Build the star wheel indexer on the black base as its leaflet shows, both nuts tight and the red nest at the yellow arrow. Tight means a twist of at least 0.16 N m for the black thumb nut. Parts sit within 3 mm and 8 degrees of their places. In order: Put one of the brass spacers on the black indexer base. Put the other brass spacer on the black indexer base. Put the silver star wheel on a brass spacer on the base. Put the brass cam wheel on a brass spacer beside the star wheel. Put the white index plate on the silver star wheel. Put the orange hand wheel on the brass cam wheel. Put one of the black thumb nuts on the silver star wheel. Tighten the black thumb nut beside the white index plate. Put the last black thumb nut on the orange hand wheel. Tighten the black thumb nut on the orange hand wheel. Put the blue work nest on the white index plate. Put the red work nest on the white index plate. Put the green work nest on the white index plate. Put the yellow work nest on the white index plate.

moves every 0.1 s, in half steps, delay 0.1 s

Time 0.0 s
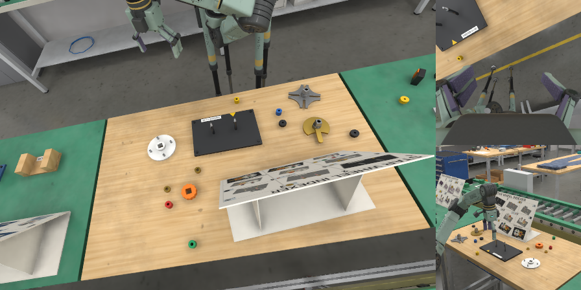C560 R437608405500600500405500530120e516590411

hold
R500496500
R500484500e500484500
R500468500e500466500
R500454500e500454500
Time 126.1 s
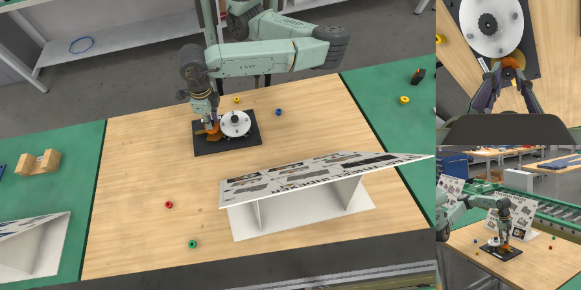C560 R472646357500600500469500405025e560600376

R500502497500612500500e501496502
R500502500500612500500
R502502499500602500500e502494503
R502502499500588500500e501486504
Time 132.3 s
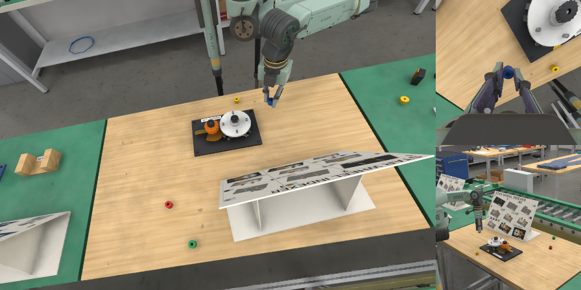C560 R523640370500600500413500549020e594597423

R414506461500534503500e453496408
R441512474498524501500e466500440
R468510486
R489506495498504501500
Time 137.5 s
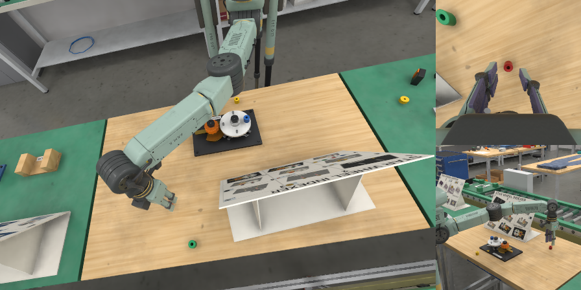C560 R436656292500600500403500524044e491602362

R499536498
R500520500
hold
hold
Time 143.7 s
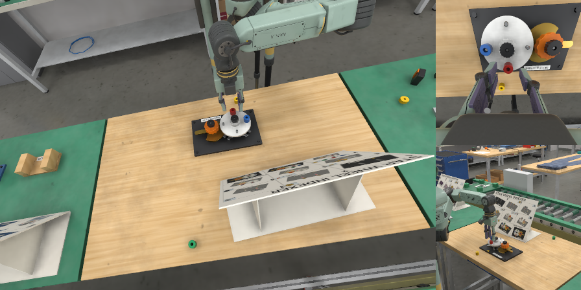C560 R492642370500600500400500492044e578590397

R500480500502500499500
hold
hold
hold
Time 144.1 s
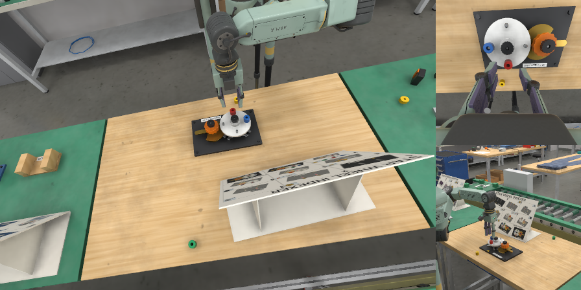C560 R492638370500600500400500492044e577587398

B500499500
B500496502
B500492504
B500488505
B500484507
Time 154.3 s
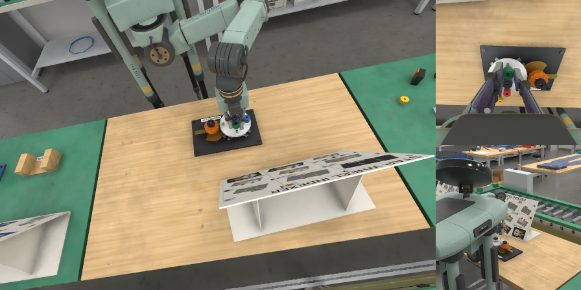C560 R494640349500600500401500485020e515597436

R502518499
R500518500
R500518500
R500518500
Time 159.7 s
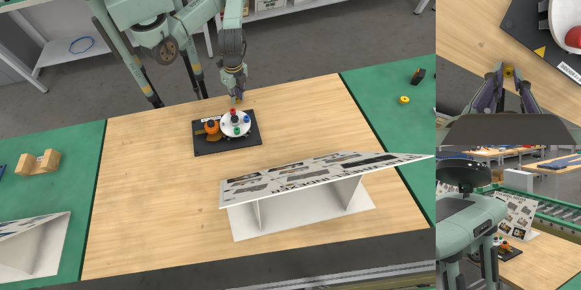C560 R496661395500600500423500436020e496604485

R496424488500492500500
R490400470500482500500
R479404441501466502500e518414437
R467428408501446502500e529406407
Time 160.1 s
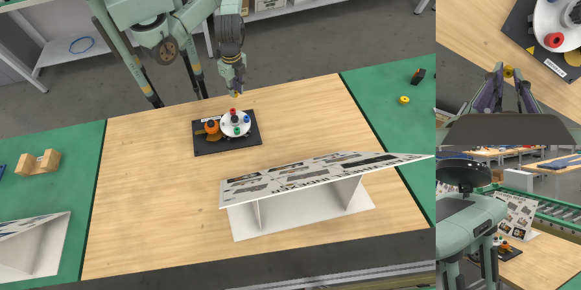C560 R495647392501600500427501431020e497597482

R459464386500434500500e544438381
R456488376497428500500e555478365
R460502388497436500500e551506373
R470512415498450501500e537518398
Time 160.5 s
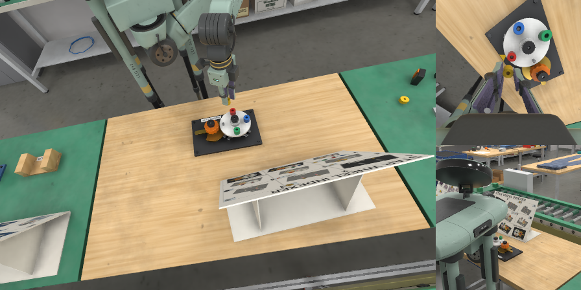C560 R487637371500600501463501407020e505583459

R482514449497470500500e520516443
R492508479497486500500
hold
hold
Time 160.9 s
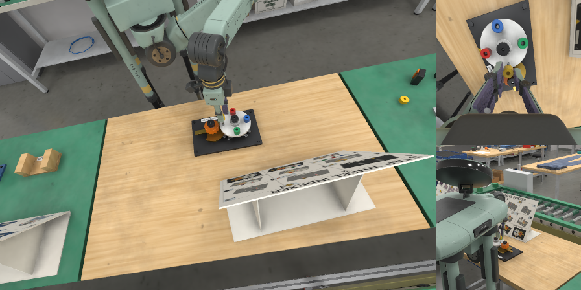C560 R483639358501600500487500401020e510585444

hold
R502508499
R502514499501500502500
R502518499
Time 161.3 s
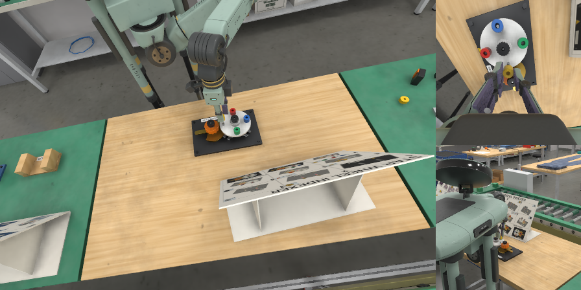C560 R483639359500600500488500401020e511586444

R502516499
R500518500
R500518500
R500518500
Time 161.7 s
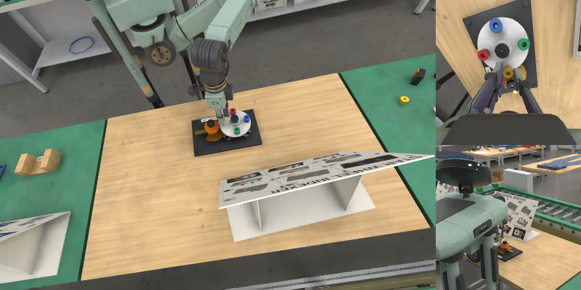C560 R483642358500600500488500401020e511587444

R500516500
R500514500
R500514500
hold
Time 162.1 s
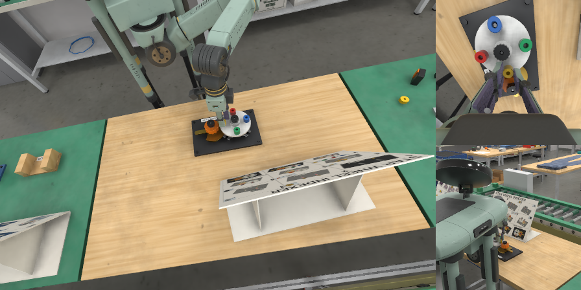C560 R483647358500600500488500401020e512589444

hold
hold
R500502500500500500528
hold
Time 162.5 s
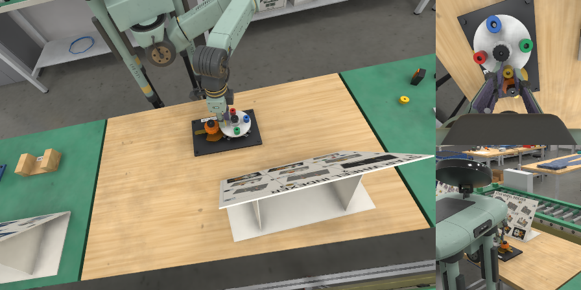C560 R483647358500600500488500401020e512589444

R500500500
hold
hold
hold
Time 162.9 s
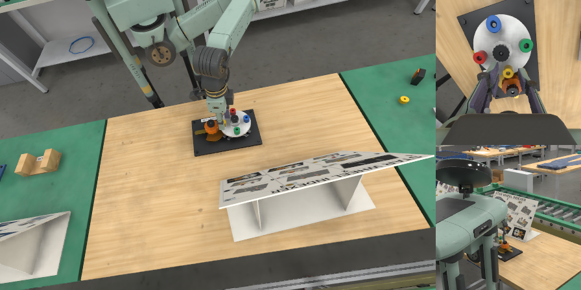C560 R483648358500600500488500401039e512589444

R500496500
R497474502
R495446506
R492420509
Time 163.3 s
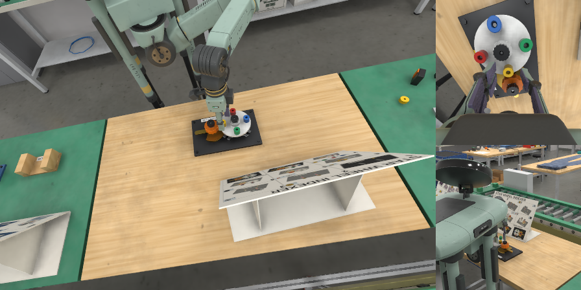C560 R483646359500600500488500401048e512588444

R491406512
R493418510
R495436506
R497466502
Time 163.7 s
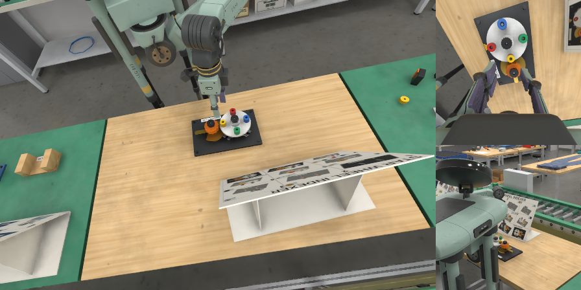C560 R481628361500600500488500401048e509582446

R498488501
hold
hold
hold
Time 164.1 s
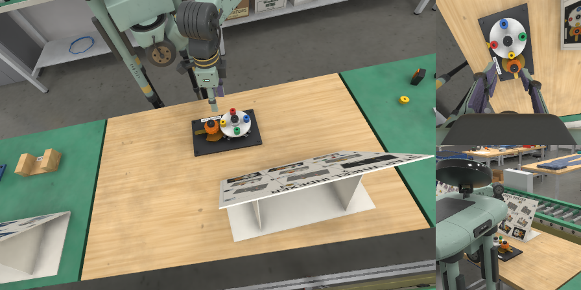C560 R481624361500600500488500401048e508580445

hold
hold
hold
hold
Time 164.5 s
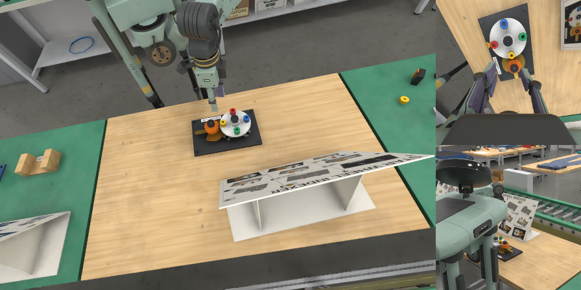C560 R481624361500600500488500401048e508580445

hold
hold
hold
hold
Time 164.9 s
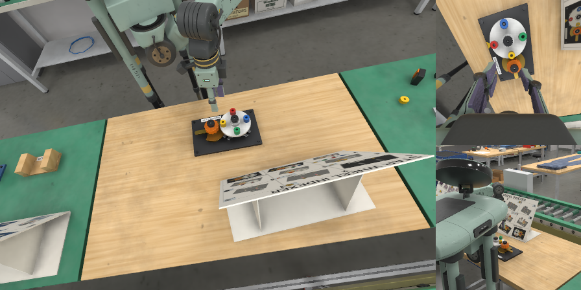C560 R481624361500600500488500401048e508580445

done
